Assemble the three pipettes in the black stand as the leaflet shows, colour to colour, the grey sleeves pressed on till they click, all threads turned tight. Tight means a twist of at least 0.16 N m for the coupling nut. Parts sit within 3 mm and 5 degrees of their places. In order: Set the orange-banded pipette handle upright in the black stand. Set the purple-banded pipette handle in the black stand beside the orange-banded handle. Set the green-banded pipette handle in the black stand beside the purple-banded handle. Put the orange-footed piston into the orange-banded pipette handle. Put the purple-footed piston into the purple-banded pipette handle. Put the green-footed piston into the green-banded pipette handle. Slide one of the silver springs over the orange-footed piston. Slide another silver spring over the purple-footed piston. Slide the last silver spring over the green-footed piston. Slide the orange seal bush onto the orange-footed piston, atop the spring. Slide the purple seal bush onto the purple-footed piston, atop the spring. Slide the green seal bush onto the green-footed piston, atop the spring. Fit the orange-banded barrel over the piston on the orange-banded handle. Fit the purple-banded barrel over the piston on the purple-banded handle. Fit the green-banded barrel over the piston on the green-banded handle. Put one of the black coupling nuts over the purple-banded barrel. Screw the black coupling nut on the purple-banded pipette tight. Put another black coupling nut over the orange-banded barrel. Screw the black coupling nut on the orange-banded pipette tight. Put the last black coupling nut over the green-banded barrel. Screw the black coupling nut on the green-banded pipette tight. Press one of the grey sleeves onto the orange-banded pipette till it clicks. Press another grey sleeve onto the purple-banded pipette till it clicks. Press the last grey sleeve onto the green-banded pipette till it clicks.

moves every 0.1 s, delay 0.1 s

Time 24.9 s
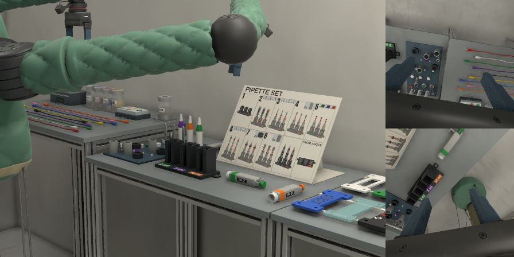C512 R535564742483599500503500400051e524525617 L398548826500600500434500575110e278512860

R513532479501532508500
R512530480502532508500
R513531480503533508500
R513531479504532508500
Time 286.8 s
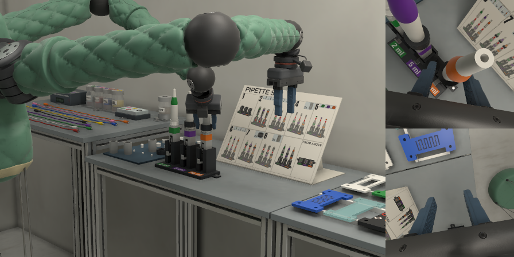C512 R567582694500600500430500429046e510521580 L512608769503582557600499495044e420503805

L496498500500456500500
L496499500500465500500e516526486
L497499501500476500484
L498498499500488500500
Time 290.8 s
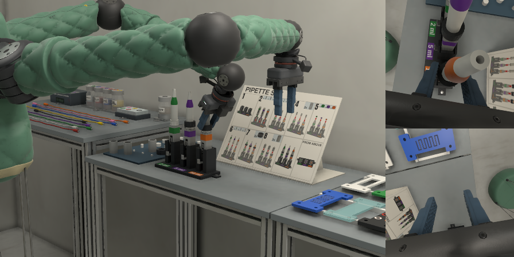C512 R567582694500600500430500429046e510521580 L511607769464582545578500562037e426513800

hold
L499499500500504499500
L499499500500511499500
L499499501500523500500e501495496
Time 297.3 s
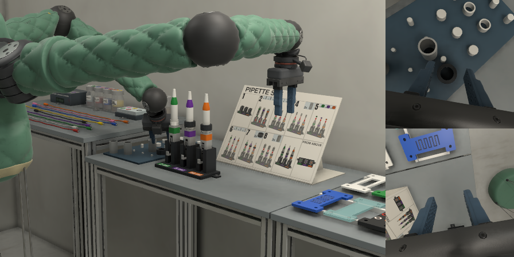C512 R567582694500600500430500429046e510521580 L472635831507582557599500487049e373523853

L498515500
L498518501
L498516501
L499511500
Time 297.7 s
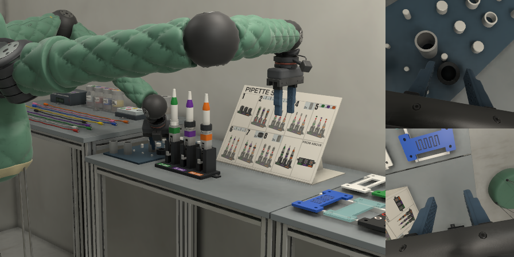C512 R567582694500600500430500429046e510521580 L472642831507582557599500487049e375528853

L499505500
hold
hold
L498498500500500500460
L498498500500500500460
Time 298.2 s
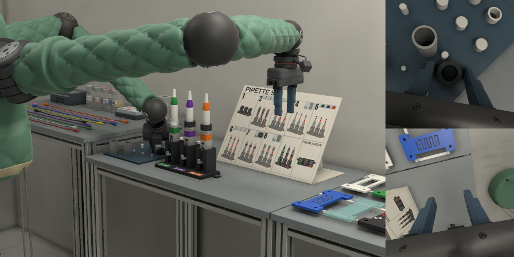C512 R567582694500600500430500429046e510521580 L472644831507582557599500487049e375529853

L499499500500500500460
L499499500500500500463
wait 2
L499495500
L499489500
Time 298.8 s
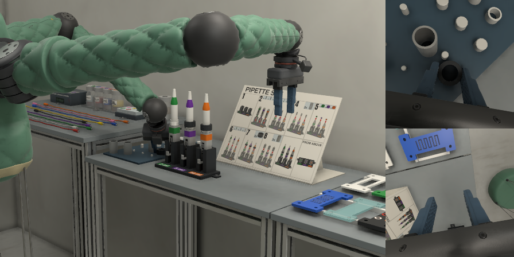C512 R567582694500600500430500429046e510521580 L472644831507582557599500487036e375529853

L499477500e502489497
L498463500e497480498
L498452500e493476499
L498446500e491474499
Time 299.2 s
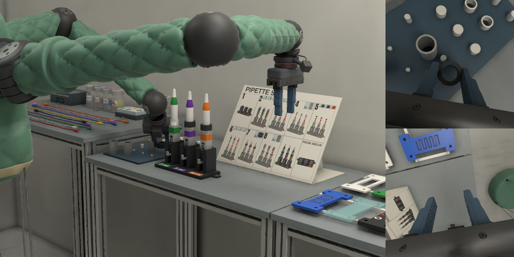C512 R567582694500600500430500429046e509521580 L472633831507582557599500487036e372520853

L499443500e493474497
L499444500e492474497
L499444498e492474496
L500443495e494474494
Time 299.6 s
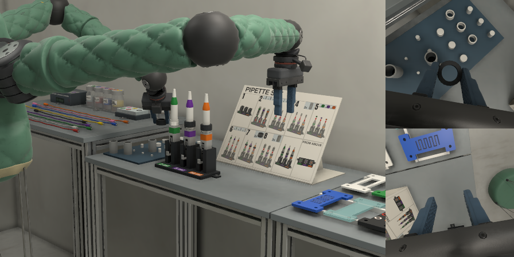C512 R567582694500600500430500429046e510521580 L472613831507582557599500487036e367510853

L503446489500502500500e499476492
L507449480500505500500e505478489
L510454471500507500500e510480487
L512462463500508500500e517484484
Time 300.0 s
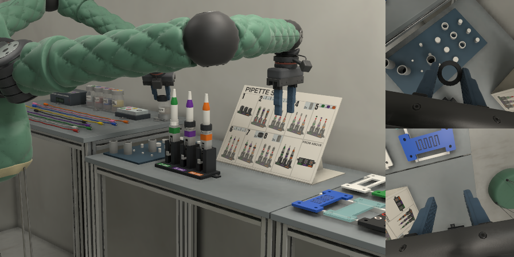C512 R567582694500600500430500429046e510521580 L474588825510582557598500482036e364496849

L515467459500509500500e521486483
L516470457500509500500e524488482
L515475457500510500500e524490482
L514481458500509500500
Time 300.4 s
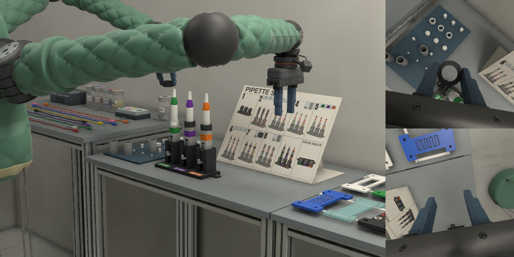C512 R567582694500600500430500429046e510521580 L480576810516582555596500472036e369490843

L510491469500507499500
L505504484
L500509496499502500500
L498506500
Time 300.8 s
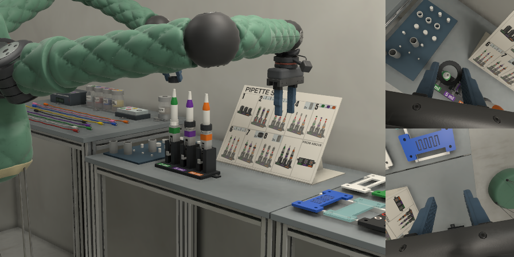C512 R567582694500600500430500429046e510521580 L485572796522582554593500462036e376488839

L498500500500500500500
hold
hold
hold
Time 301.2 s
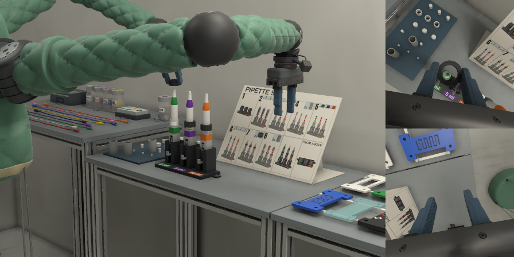C512 R567582694500600500430500429046e510521580 L485574796522582553592500462036e376488839

hold
hold
hold
L498505501
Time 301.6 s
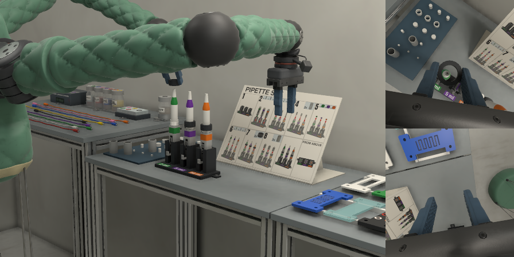C512 R567582694500600500430500429046e510521580 L485574796522582553592500462036e376488839

L498513501
L498522500e512514500
L499527500e514516500
L498531500e515520500
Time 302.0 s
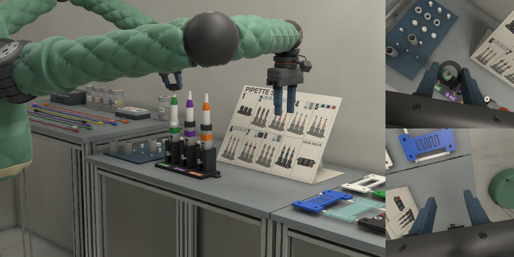C512 R567582694500600500430500429046e510521580 L485580796522582553592500462036e378491839

L498532501e515522501
L498533500e515523501
L498532500e515523500
L498529500e515523499
